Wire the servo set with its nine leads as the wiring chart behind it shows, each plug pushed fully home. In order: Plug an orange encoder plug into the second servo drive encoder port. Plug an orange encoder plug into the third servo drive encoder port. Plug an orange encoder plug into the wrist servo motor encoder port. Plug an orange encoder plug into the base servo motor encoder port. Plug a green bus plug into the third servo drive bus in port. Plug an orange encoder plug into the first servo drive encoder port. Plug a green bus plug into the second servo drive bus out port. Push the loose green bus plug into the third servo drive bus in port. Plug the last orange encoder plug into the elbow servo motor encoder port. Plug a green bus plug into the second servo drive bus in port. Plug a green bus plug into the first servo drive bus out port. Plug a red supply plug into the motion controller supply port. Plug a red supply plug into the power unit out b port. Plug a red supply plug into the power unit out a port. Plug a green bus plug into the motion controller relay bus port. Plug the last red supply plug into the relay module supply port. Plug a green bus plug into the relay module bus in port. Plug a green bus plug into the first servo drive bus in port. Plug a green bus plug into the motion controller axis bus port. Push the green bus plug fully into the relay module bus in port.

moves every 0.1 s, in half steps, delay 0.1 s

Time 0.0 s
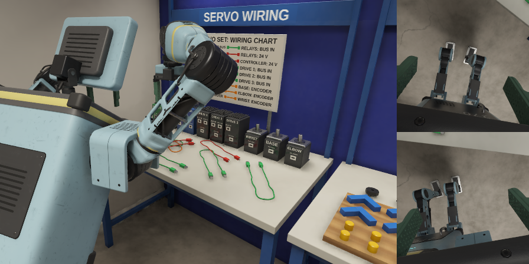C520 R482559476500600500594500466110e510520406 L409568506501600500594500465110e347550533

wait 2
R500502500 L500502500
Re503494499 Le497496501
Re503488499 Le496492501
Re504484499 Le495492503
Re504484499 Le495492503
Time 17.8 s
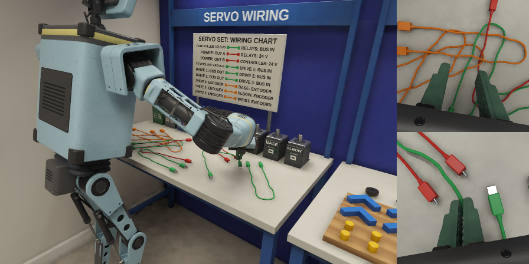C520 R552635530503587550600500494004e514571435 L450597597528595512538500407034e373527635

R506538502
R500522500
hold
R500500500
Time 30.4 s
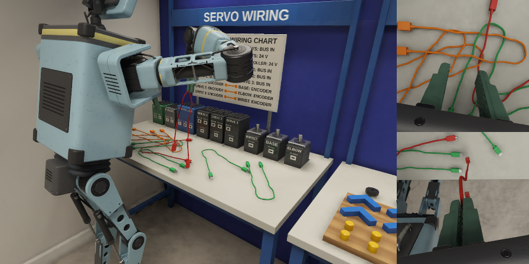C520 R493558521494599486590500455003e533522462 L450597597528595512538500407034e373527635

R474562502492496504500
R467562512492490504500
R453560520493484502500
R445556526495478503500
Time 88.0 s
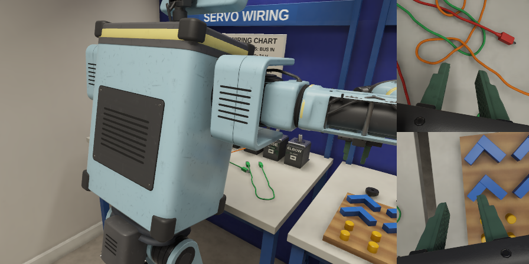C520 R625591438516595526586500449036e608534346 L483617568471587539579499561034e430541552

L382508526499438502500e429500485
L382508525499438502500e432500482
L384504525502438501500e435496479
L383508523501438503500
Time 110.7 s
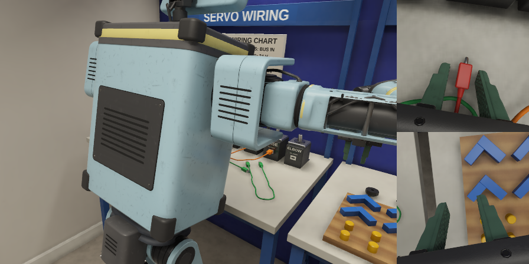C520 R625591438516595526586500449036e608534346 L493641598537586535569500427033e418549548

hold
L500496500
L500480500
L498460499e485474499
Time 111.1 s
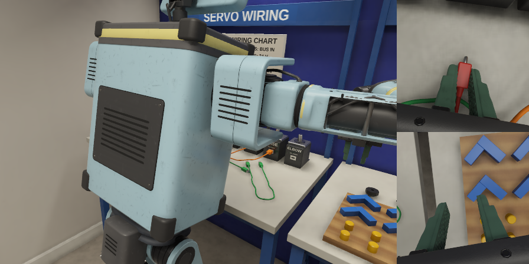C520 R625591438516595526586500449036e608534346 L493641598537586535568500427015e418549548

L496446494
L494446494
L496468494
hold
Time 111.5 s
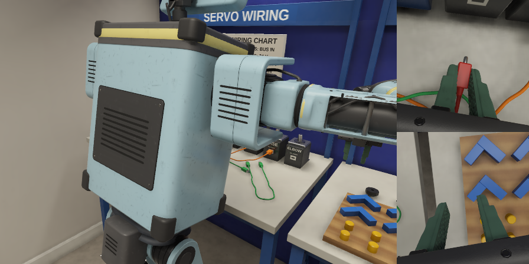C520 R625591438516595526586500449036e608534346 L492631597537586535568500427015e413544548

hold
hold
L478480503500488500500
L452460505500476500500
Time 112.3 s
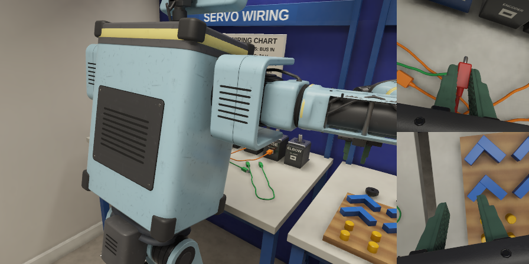C520 R625591438516595526586500449036e608534346 L478617599527586542584500446015e400539542

L392458515500456500500
L384488521500458500500
L381516524499462502500
L382532526499466502500
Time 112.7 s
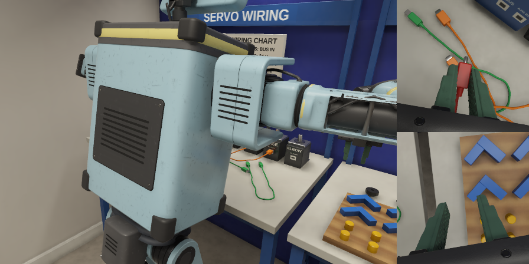C520 R625591438516595526586500449036e608534346 L454608602512587548597500476015e386536534

L384536527500468500500
L384536525502468501500
L387536524502466501500
L391538523500466500500
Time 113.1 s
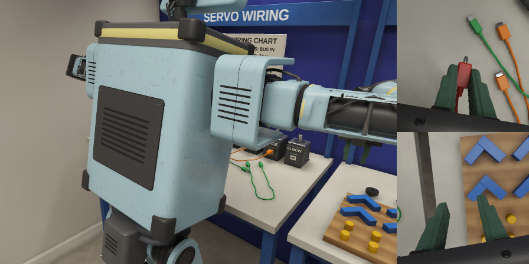C520 R625591438516595526586500449036e608534346 L428615608499587550600500501015e380537528

L402542523500460500500
L417544521500456500500
L435544519499456502500
L446544516499456502500e534512530
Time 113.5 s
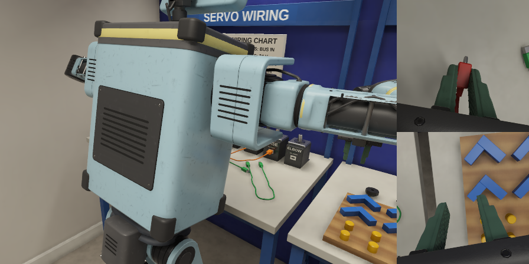C520 R625591438516595526586500449036e608534346 L406625613485587547595499531015e381538529

L453544514502456501500e541510535
L460542514502462501500e541516530
L474542508500476500500
L489542501500492500515
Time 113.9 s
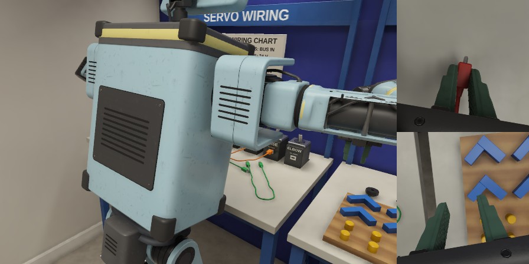C520 R625591438516595526586500449036e608534346 L396634616471587540580499560015e389541536

L498524499500498500513
L500508500500500500500
hold
L501498498
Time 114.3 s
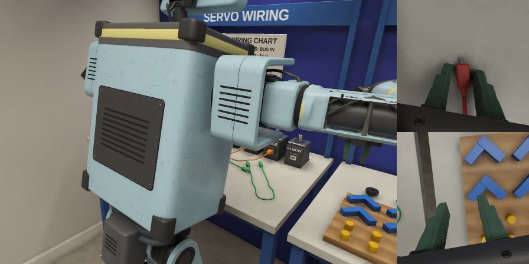C520 R625591438516595526586500449036e608534346 L394640616469587539578499563028e393544538

L504484495
L506466494500500500506
L508462490
L508468488
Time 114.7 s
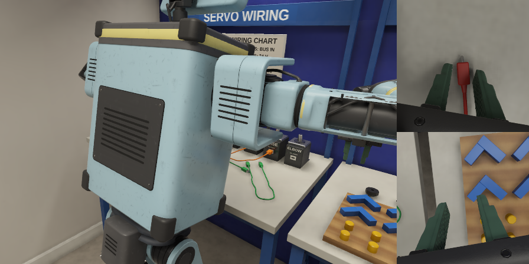C520 R625591438516595526586500449036e608534346 L395636616469587539578500563030e390542536

L506482494
L503494499
hold
hold
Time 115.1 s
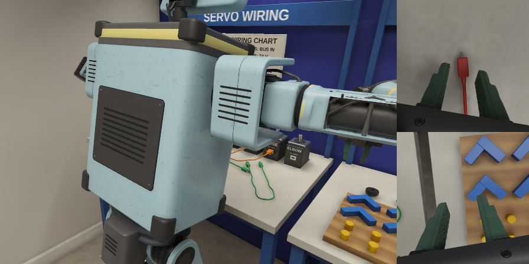C520 R625591438516595526586500449036e608534346 L396632614469587539578500563034e387540534

hold
hold
L530494512500498500500
L562486522500496500500
L592478532500494500500
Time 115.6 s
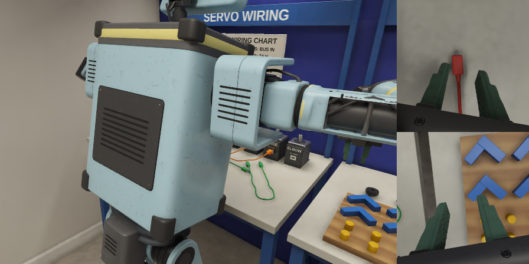C520 R625591438516595526586500449036e608534346 L400631616469587539577499563034e388541535

L610474536500492500500e574500545
L618472539500492500500
L617472541499490502500
L607490539499492502500
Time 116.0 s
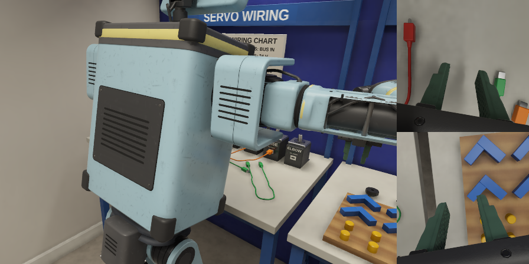C520 R625591438516595526586500449036e608534346 L424625624467587537573499568034e403541544

L591512538502494501500
L548536526502496501500
L513548513
L494534504
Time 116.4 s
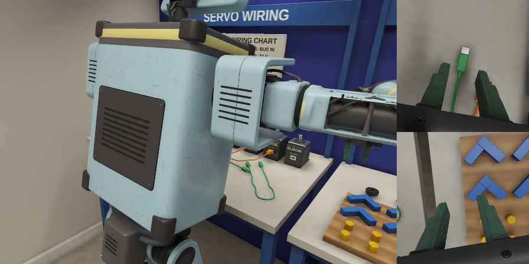C520 R625591438516595526586500449036e608534346 L440630630464587535570500571034e424547550

hold
hold
L500500500
L499504502
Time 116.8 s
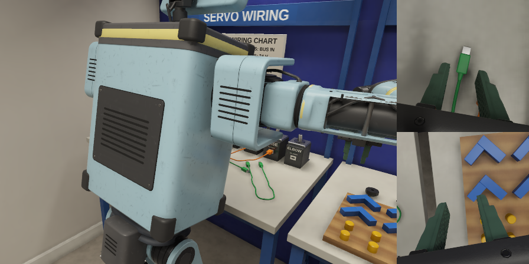C520 R625591438516595526586500449036e608534346 L439632630465587535570500571034e426550550

L494518506500502500500
L490532511501504498500
L492536512
L495530509
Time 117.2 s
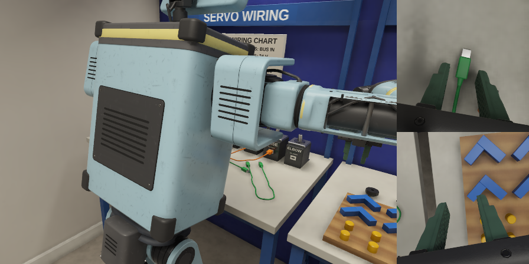C520 R625591438516595526586500449036e608534346 L438637632466587536571499570034e428553550

L496520505
L497508501
L500502500
hold
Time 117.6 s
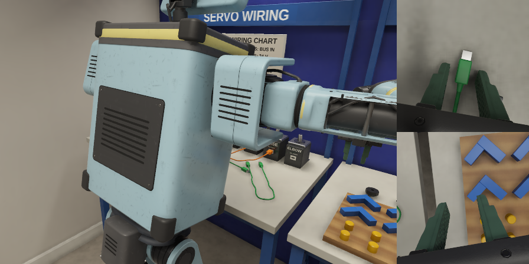C520 R625591438516595526586500449036e608534346 L437641633466587536571499570034e432557549

L500500500500500500466
hold
L500500500
hold
L500498500
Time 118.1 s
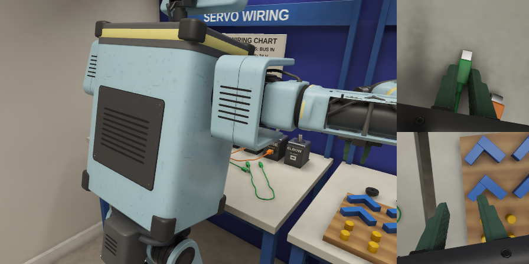C520 R625591438516595526586500449036e608534346 L437641633466587536571499570015e432557549

L503480499e492478506
L503460499
L504446495
L503448490
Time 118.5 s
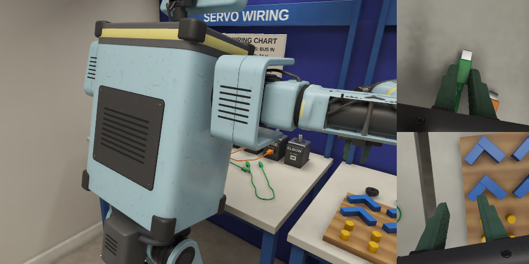C520 R625591438516595526586500449036e608534346 L438636633466587536572499570015e430553550

L502466494
L501488498
hold
hold
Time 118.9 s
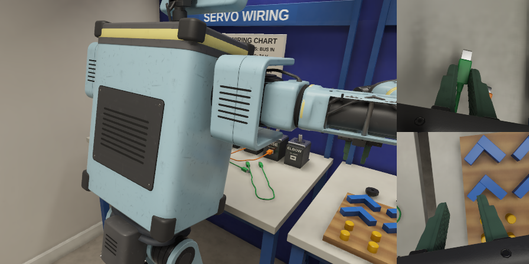C520 R625591438516595526586500449036e608534346 L438629632466587536572499570015e425547550

L512480483498508499500
L525456464498516499500
L534436448500522500500
L540428437500526500500
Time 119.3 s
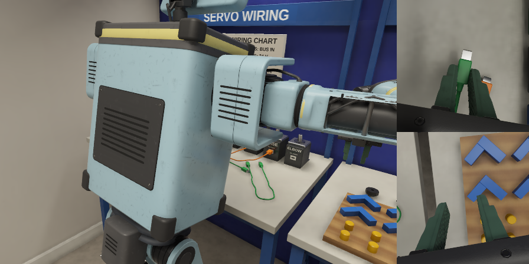C520 R625591438516595526586500449036e608534346 L441624628468587538576499565015e419543549

L545420433498528499500e439456482
L549416428498528499500e447460481
L550414426497530501500
L552412426500532500500
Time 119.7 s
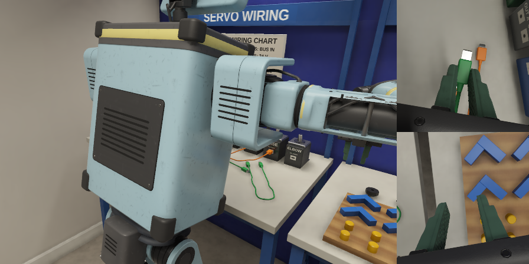C520 R625591438516595526586500449036e608534346 L450607613477587544588499548015e405534545

L556418426500534500500
L567428425498536499500
L583456428497540501500
L598488431499544502500e532486517
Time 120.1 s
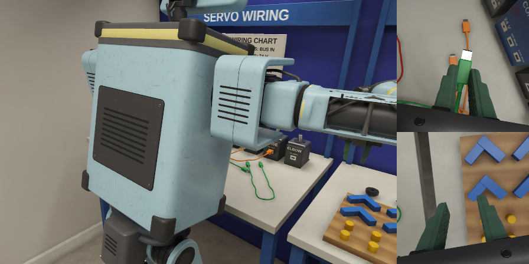C520 R625591438516595526586500449036e608534346 L463589597489587549597499524015e398530542

L609518439500544500500e551490523
L611538450500544500500e561500526
L612546455499544497500e567504526
L608556453498544499500e572514526
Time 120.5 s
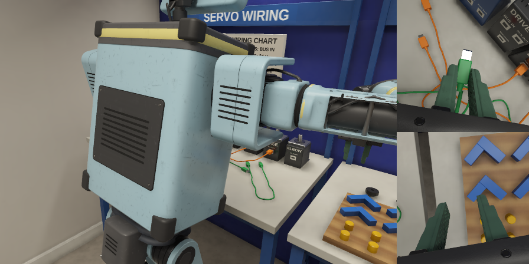C520 R625590438516595527586500448036e608534346 L486590584505586550600500491015e408528546

L608550453500542500500e573516522
L610550454501542498500e580516518
L608552453501542498500e582520512
L606550459500540500500e582522508
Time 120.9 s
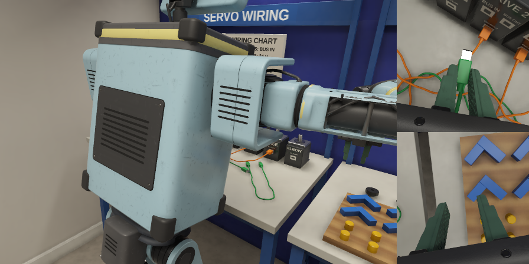C520 R625591438516595526586500449036e608534346 L510602574520587546592500460015e425531551

L595548479500534500500e577522504
L580548501500524500500e567526501
L560536524501512498500e551522498
L541526535e537516495
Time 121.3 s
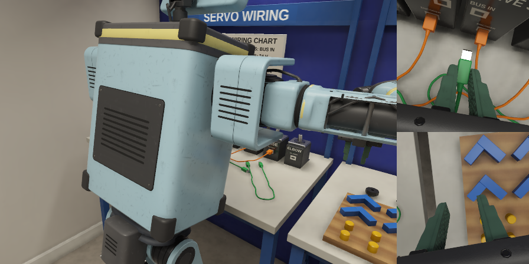C520 R625591438516595526586500449036e608534346 L531613568531587539579500438015e442536552

L520516528e520510496
Le506504500
hold
hold
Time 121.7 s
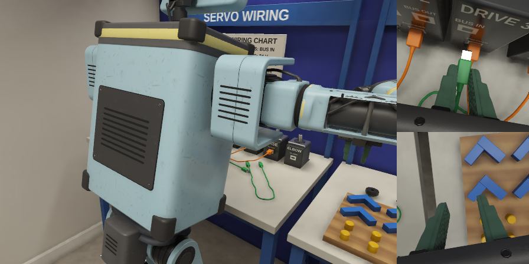C520 R625591438516595526586500449036e608534346 L537617573532586539578499437015e448539552

hold
hold
hold
L497502501
hold
